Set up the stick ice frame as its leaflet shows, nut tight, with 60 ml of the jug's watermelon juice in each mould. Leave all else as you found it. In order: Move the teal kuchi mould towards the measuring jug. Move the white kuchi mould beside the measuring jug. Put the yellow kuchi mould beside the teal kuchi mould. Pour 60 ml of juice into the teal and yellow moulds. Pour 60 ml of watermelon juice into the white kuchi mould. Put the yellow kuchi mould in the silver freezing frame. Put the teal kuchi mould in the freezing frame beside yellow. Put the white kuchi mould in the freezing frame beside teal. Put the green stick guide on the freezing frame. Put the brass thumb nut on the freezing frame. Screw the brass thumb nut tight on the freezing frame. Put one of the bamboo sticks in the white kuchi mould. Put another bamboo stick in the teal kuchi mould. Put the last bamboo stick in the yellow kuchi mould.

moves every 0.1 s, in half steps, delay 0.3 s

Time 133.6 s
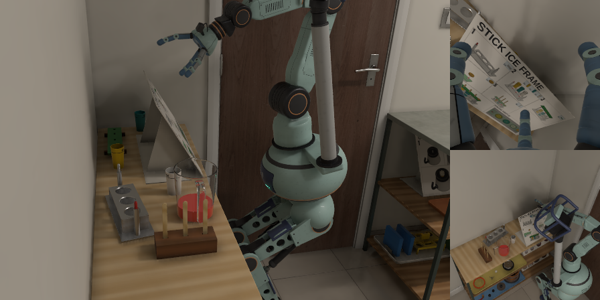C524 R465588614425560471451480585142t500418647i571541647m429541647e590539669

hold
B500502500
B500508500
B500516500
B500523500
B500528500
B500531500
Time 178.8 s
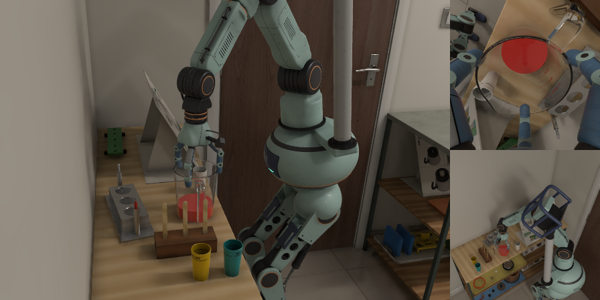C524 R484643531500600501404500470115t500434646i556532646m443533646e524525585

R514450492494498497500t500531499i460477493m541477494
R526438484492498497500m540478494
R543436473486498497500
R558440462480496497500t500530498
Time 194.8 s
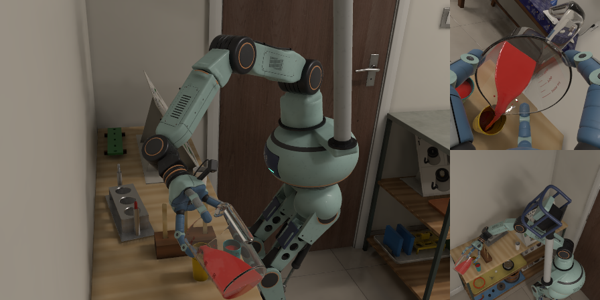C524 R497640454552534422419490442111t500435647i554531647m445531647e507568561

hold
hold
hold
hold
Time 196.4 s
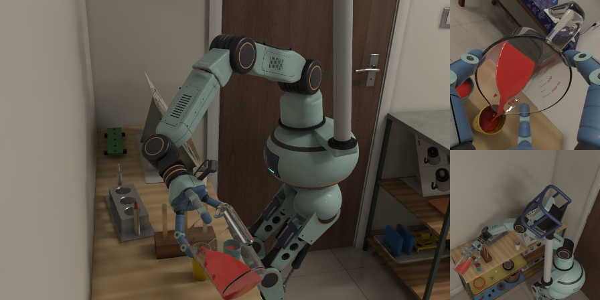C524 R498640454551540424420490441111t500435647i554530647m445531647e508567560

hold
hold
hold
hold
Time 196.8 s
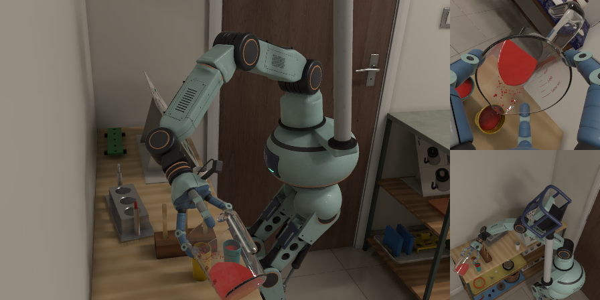C524 R498640453549545426420490441111t500435647i554530647m445531647e510565560

hold
hold
hold
hold
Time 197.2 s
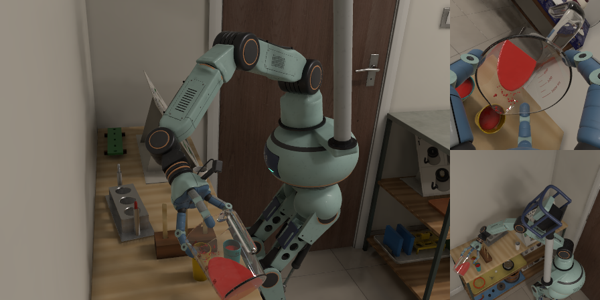C524 R498640453549545426420490441111t500435647i554530647m445531647e510565560

hold
hold
hold
hold
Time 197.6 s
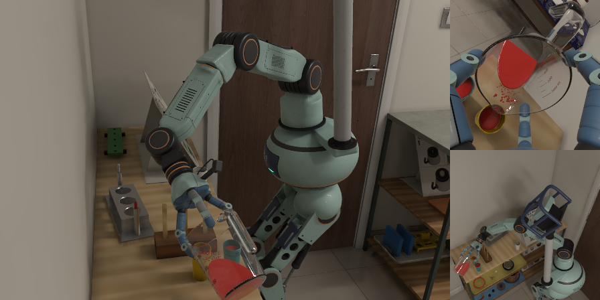C524 R498640453549545426420490441111t500435647i554530647m445531647e510565560

hold
hold
hold
hold
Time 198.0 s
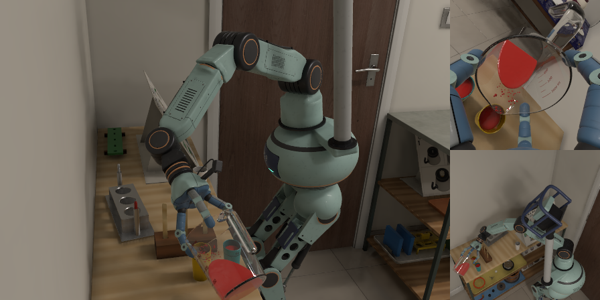C524 R498640453549545426420490441111t500435647i554530647m445531647e510565560

hold
R500498500497500497500
R499496501493500496500
R498496504492500494500
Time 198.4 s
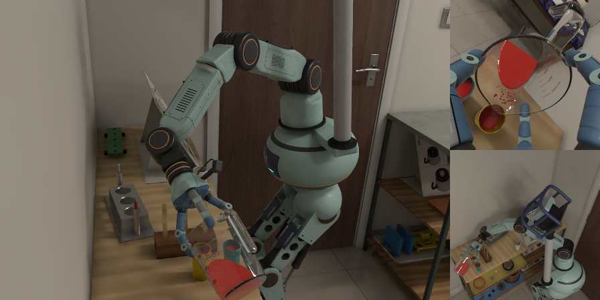C524 R498640453549545426420490441111t500435647i554530647m445531647e510565560

R497498506492500494500
R497500506490500496500
R497498506492500494500
R497498503493500496500
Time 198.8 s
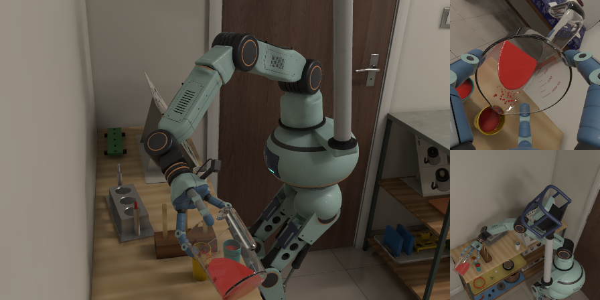C524 R498640454551539423419490442111t500435647i554530647m445531647e509566560

R499498501494500497500
hold
hold
hold
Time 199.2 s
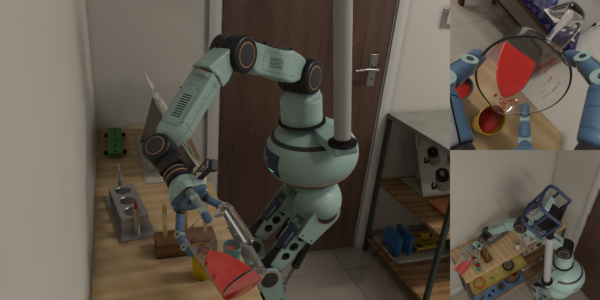C524 R497640454551535422419489442111t500435647i554530647m445531647e508567560

hold
hold
hold
hold
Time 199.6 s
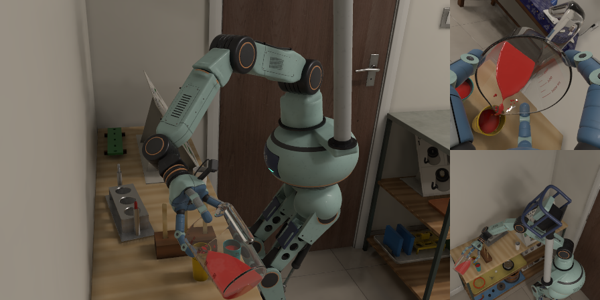C524 R497640454552535422419489442111t500435647i554530647m445531647e508567560

hold
Ri463473493m538477494
hold
hold
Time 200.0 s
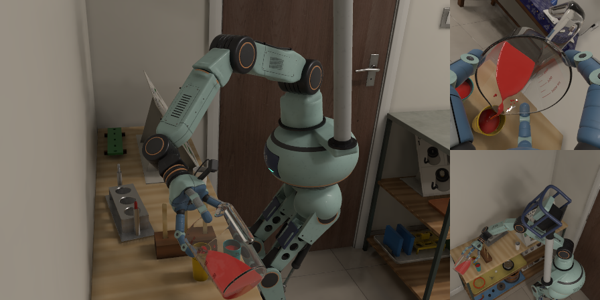C524 R497640454552535422419489442111t500435647i554530647m445531647e508567560

hold
hold
hold
hold
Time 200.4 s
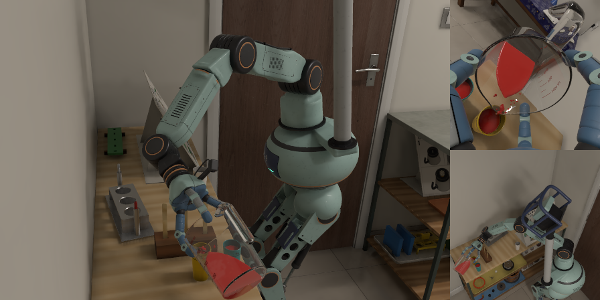C524 R497640454552535422419489442111t500435646i554530647m445531647e508567560

hold
hold
hold
hold
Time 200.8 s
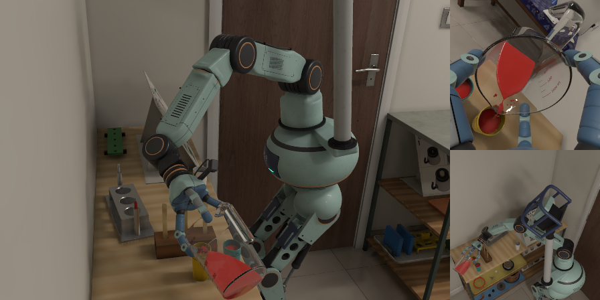C524 R497640454552535422419489442111t500435646i554530647m445531647e508567560

hold
R499500501499500499500
hold
hold
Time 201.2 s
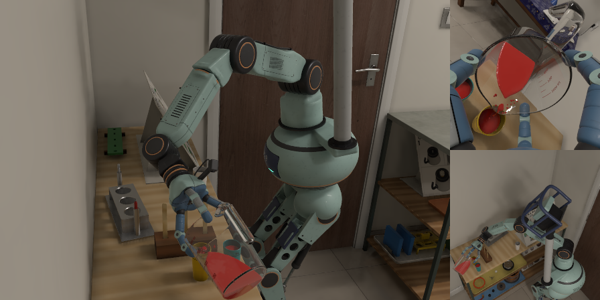C524 R497640454552535422419489442111t500435646i554530647m445531647e508567560

hold
hold
hold
hold
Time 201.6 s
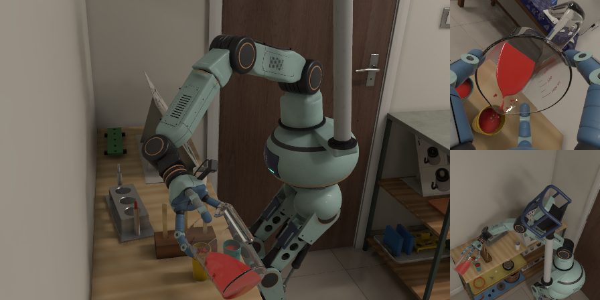C524 R497640454552535422419490442111t500435646i554530647m445531647e508568560

hold
hold
hold
hold
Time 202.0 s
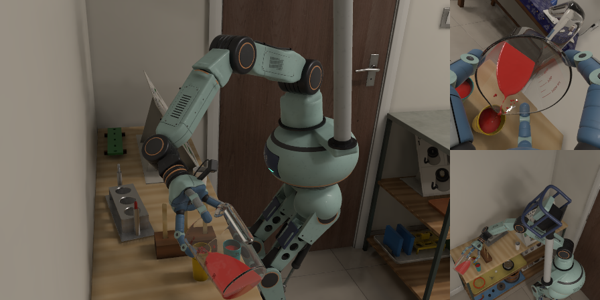C524 R497640454552535422419490442111t500435646i554530647m445531647e508568560

hold
R503498497504500502500
R506498494508500506500
R507496493511500509500
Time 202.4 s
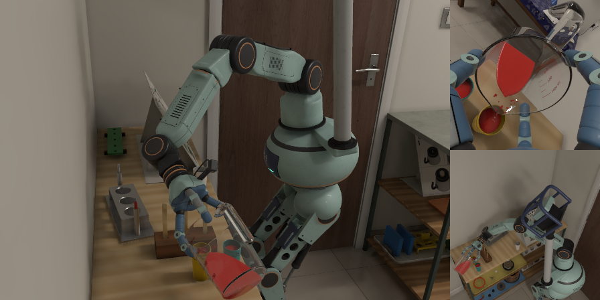C524 R497640454552535422419490442111t500435646i554530647m445531647e508568560

R504498493513500507500
R502498496507500504500
hold
R500498500
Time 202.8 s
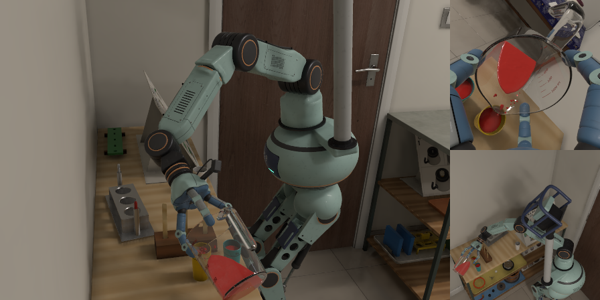C524 R498640453550544425420490441111t500435646i554530647m445531647e510565560

hold
hold
hold
hold
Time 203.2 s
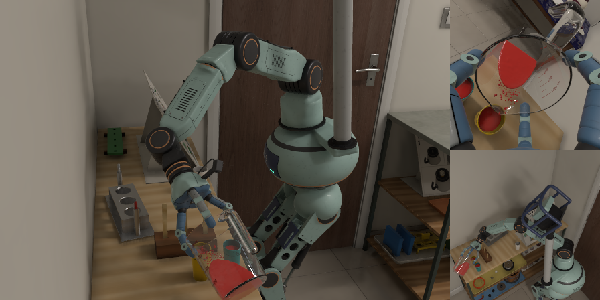C524 R498640453549545426420490441111t500435646i554530647m445531647e510565560

hold
hold
hold
hold
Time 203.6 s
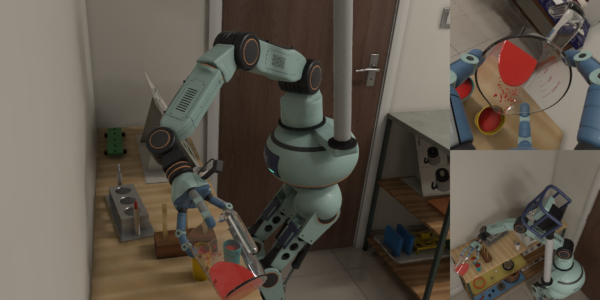C524 R498640453549545426420490441111t500435646i554530647m445531647e510565560

hold
hold
hold
hold
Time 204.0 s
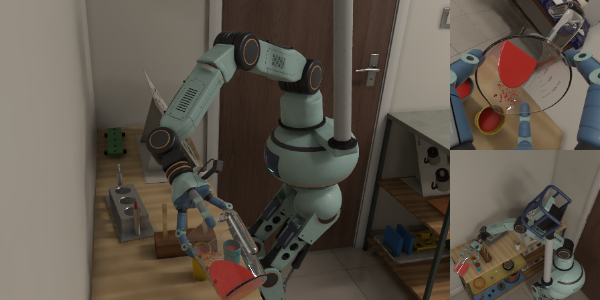C524 R498640453549545426420490441111t500435646i554530647m445531647e510565560

hold
hold
hold
R498484507
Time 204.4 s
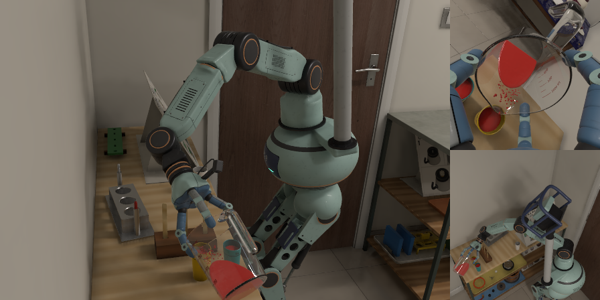C524 R498640453549545426420490441111t500435646i554530647m445531647e510565560

R498468516500502500500
R496454528500504500500
R495444544500508500500
R493436556500510500500
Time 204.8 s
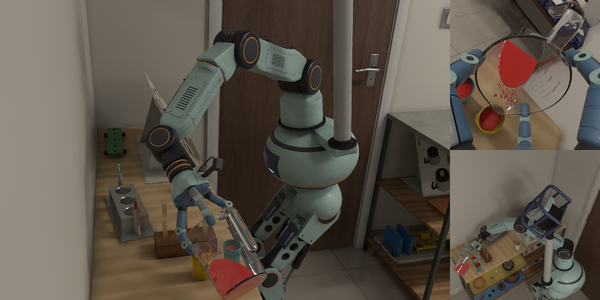C524 R498636455548546425419490442111t500435646i554530647m445531647e510562561

R494430566500510500500
R491434572500510500500
R491440578500510500500
R491450583499510499500
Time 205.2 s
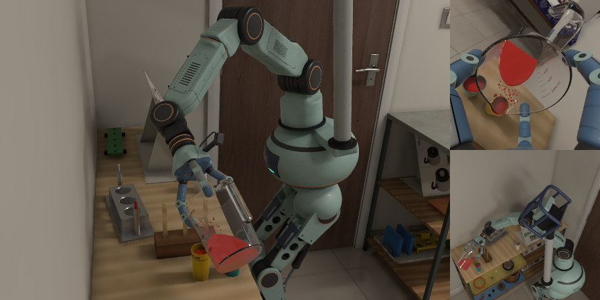C524 R497622467542546422415490448111t500435646i554530647m445531647e513545571

R488462589500510500500
R488474594500510500500
R489486596501510499500
R489494596501510499500
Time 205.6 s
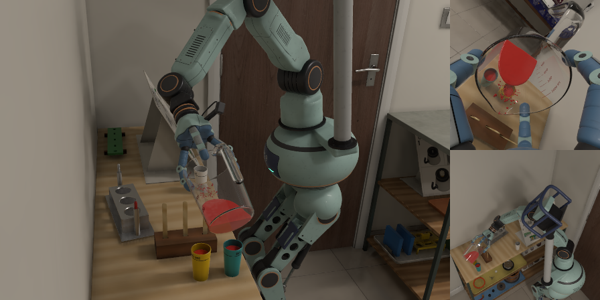C524 R494613486535547419411489456111t500435646i554530647m445531647e518530585

R488498594500510500500
R488500597500510500500
R488500597501510499500m537476494
R488500597501510499500
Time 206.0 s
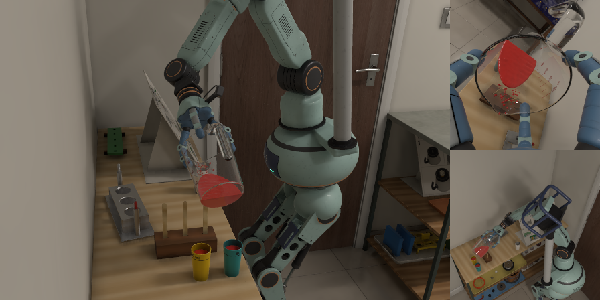C524 R492611504528547416408489463111t500435646i554530647m445531647e522521597

R488502597500510500500
R488506597500512500500
R488512594501512499500
R489530587501512499500
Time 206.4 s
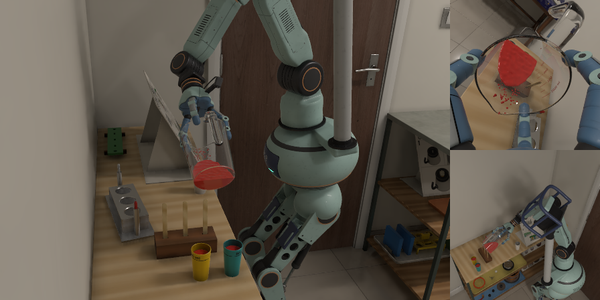C524 R489612527520548414405490472111t500435646i554530647m445530647e526516608

R491552578501512499500
R493572556501512499500
R498584535501512499500
R498582521501510499500
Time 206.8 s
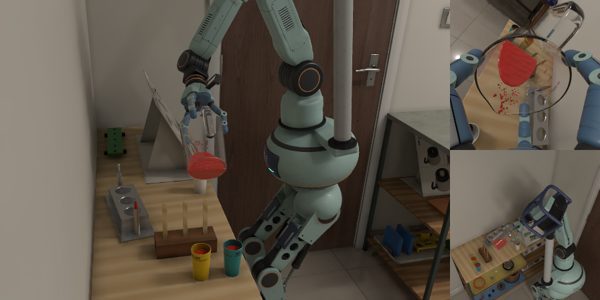C524 R487620545512548413402490481111t500435646i554530647m445530647e525515614

R500570514500508500500
R501552510
R500534506500502500500
R500516503
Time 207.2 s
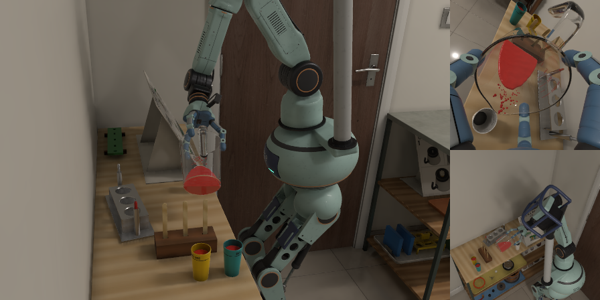C524 R487635549507549413401491487111t500435646i554530647m445530647e513523612

hold
hold
hold
hold
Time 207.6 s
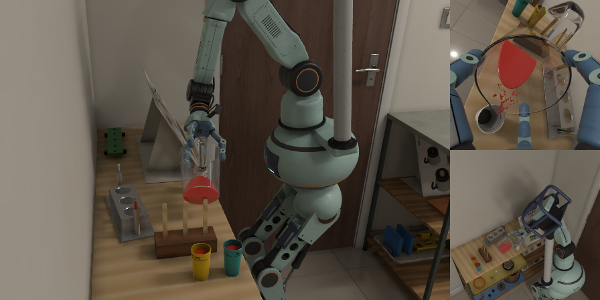C524 R487639550506549413401491488111t500435646i554530647m445530647e509526612

R500500500
hold
hold
R500498500
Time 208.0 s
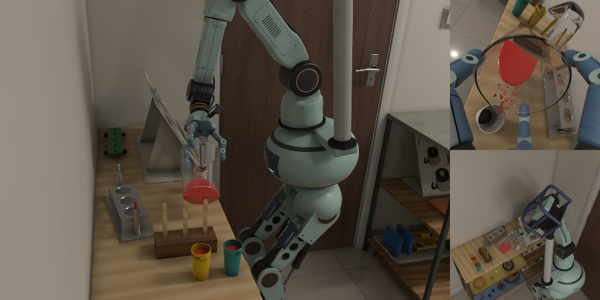C524 R487639550506549413401491488111t500435646i554530647m445530647e509526612

Rt500532499i464473493m538478494
hold
hold
hold
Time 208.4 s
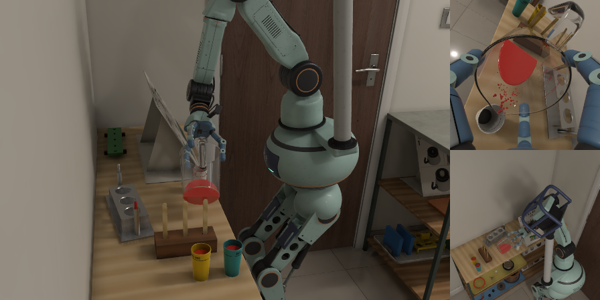C524 R487639550506549413401491488111t500435646i554530647m445530647e509526611

hold
hold
hold
hold
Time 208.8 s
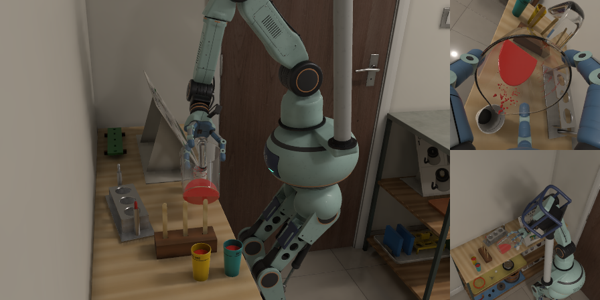C524 R487639550506549413401491488111t500435646i554530647m445531647e509526611

R500498503493500501500
R500496506489502503500
R500498508483502500500
R500500511480500497500
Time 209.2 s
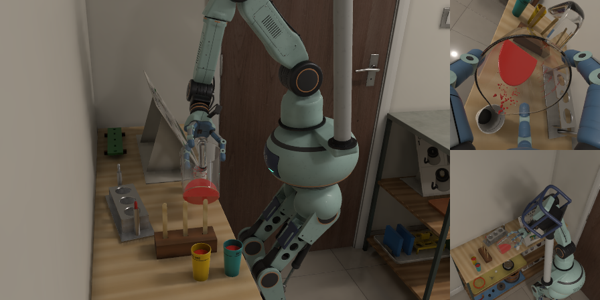C524 R487639550506548413401490488111t500435646i554530647m445531647e509526612

R500500511480498499500
R498500510483500500500
R498500507486500500500
R500498506489500500500
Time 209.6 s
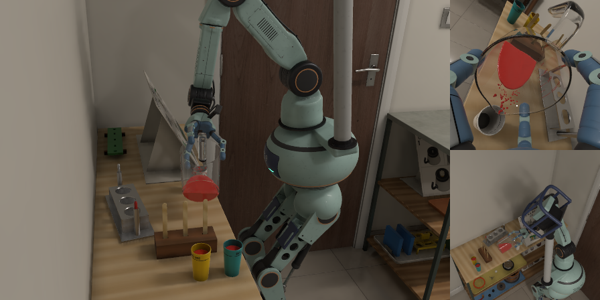C524 R487639552506537407401489490111t500435646i554530647m445531647e503531613

hold
R501500501496500498500
R500500500
R499500501497500500500
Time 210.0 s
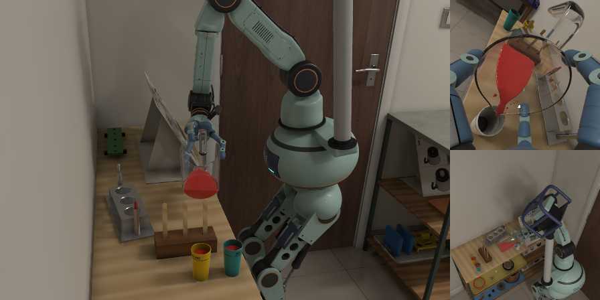C524 R487639553505530405401489491111t500435646i554530647m445531647e499534614

hold
R501498501497500500500
hold
R500498500497500500500
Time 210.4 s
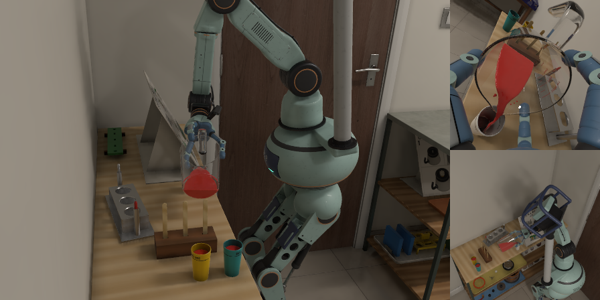C524 R487639553505529405401489491111t500435646i554530647m445531647e499535615

hold
R500500503497500500500
hold
R500498503497500500500
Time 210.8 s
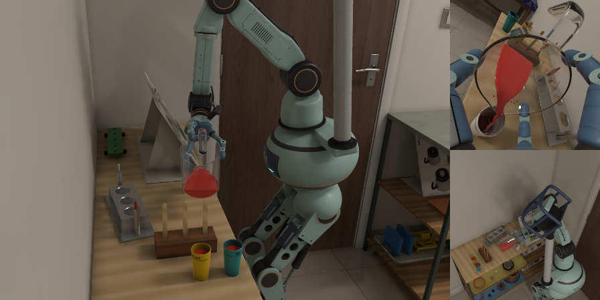C524 R487639553505528404401489491111t500435646i554530647m445531647e499535615

R500498500
R500498500497500500500
hold
R500500503496500498500
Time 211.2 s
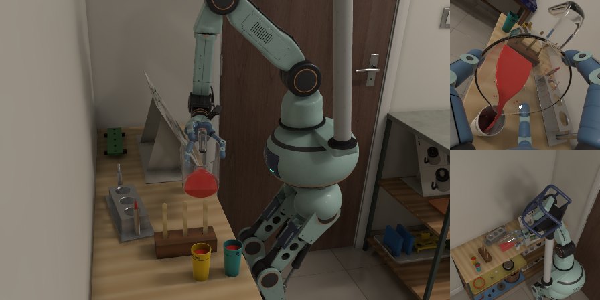C524 R487639553505528404401489491111t500435646i554530647m445531647e498535615

hold
R499498501497500500500
R500498500
hold
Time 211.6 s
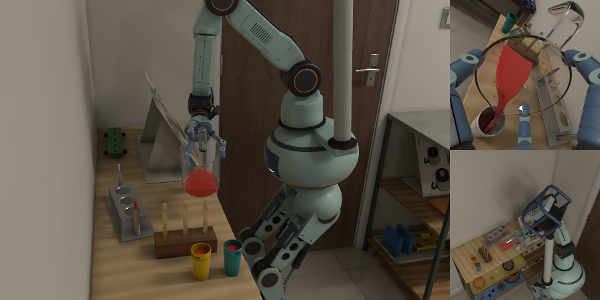C524 R487639554506526404401489491111t500435646i554530647m445531647e497536615

hold
hold
hold
hold
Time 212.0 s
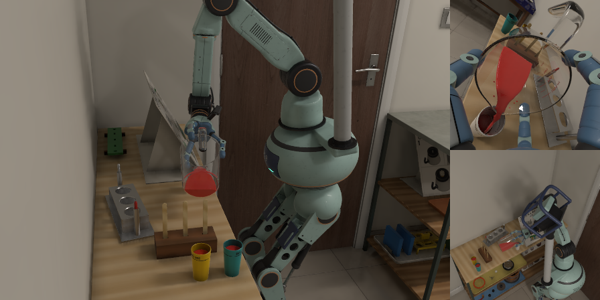C524 R487638554506526404401489491111t500435646i554530647m445531647e497536615

hold
hold
hold
hold
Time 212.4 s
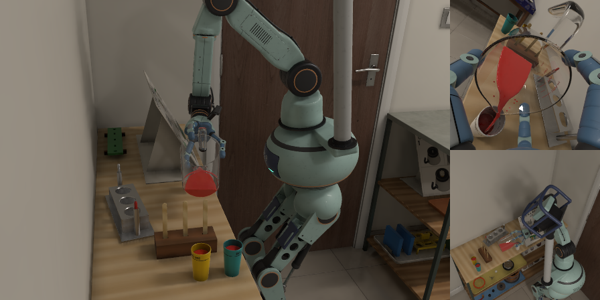C524 R487638554506526404401489491111t500435646i554530647m445531647e497536615

Rm536477495
hold
hold
hold
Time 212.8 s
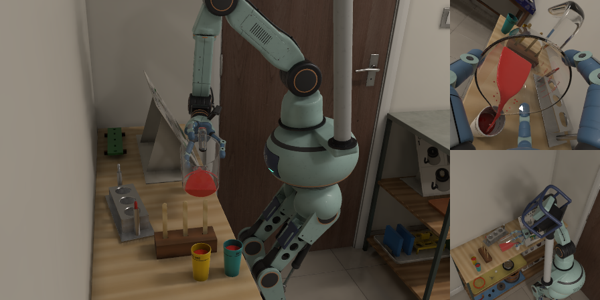C524 R487638554506526404401489491111t500435646i554530647m445531647e497536615

hold
hold
R500498503497500500500
R500498503494500500500
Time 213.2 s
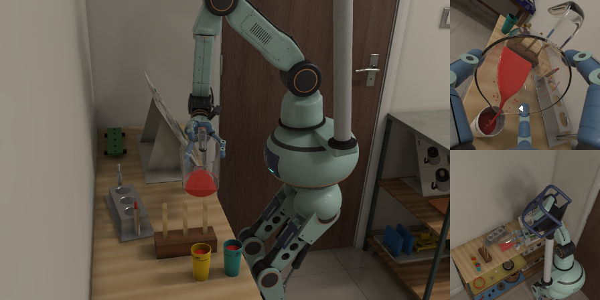C524 R487638554506526404401489491111t500435646i554530647m445530647e497536615

R500498503494500500500
hold
hold
hold
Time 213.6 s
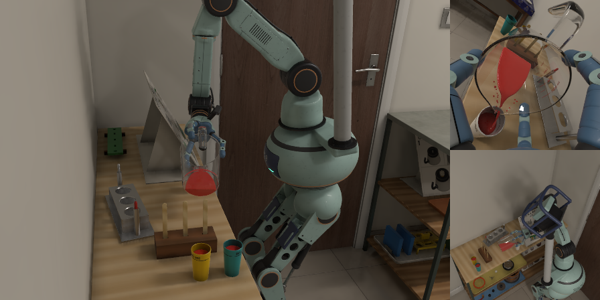C524 R487638554505524403401489492111t500435646i554530647m445530647e496537616

hold
hold
hold
hold
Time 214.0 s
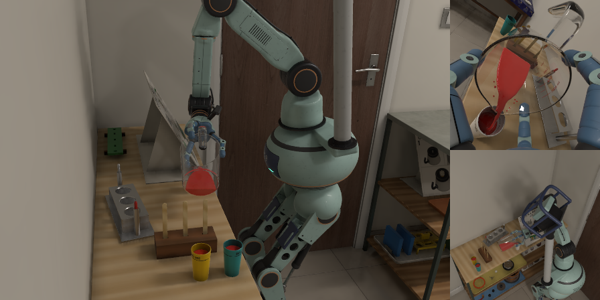C524 R487638554505524403401489492111t500435646i554530647m445530647e496537616

hold
hold
hold
R502500496506500500500
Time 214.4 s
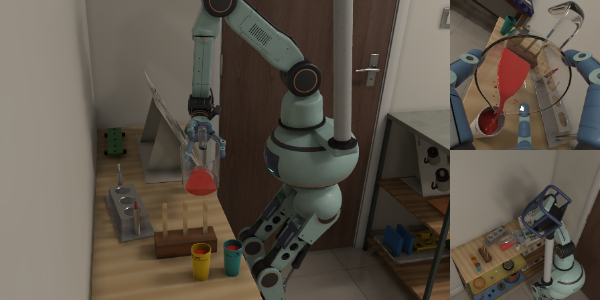C524 R487638554505524403401489492111t500435646i554530647m445530647e496537616

R500502492511500500500
R502500490514500500500
R500498492516500502500
R500498494
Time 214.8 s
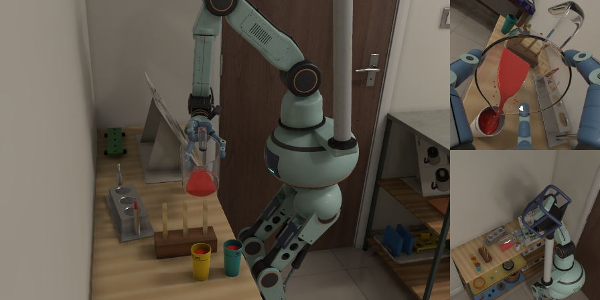C524 R487639553506528404401489491111t500435646i554530647m445530647e498535615

Ri465473493m537478495
hold
hold
hold
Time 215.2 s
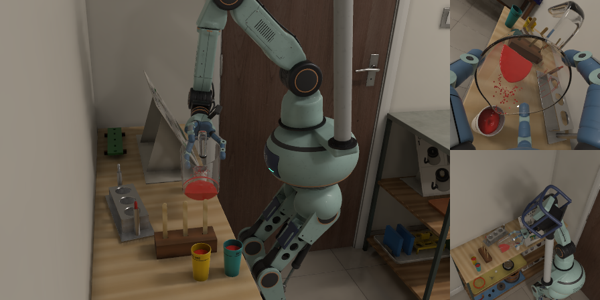C524 R487639552505535406401489490111t500435646i554530647m445531647e502532614

hold
hold
hold
hold
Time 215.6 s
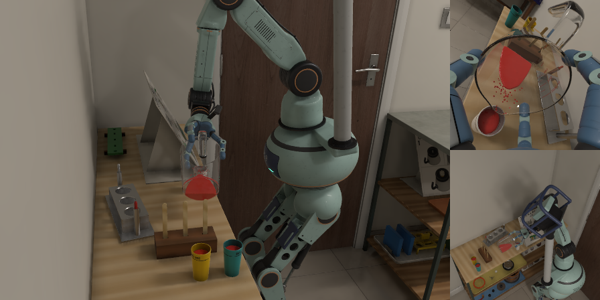C524 R487639552505535406401489490111t500435646i554530647m445531647e502532614

hold
hold
hold
hold
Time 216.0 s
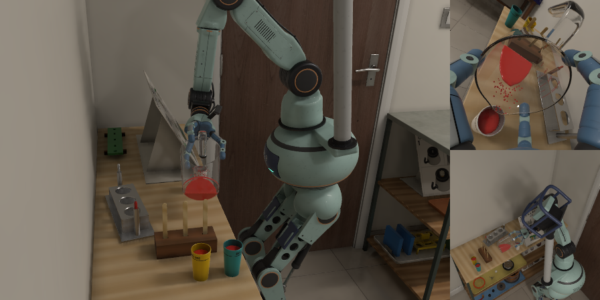C524 R487639552505535406401489490111t500435646i554530647m445531647e502532614

hold
hold
hold
hold
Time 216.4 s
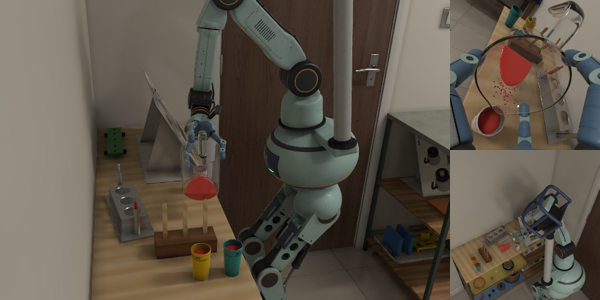C524 R487639552505535406401489490111t500435646i554530647m445531647e502532614

hold
hold
R500498503497500500500
R500496503494500500500
